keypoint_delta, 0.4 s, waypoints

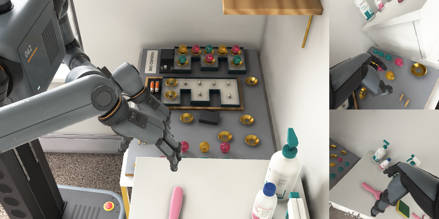R -53 687 540, -1 100 -1, 99 1 -15, 96, tips 17 -13 122, 29 106 123, 6 107 125, -18 107 121. L -53 983 844, 0 100 0, -89 0 45, 31, tips 16 -14 124, 26 -79 125, 6 -44 75, -13 -40 66. Camera 1850, -2 72 70, 100 3 0

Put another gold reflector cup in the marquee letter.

R500500500t500500500i500500500m500500500r500500500 L460512439504500495498500504t499501500i500500500m500500500r500500500
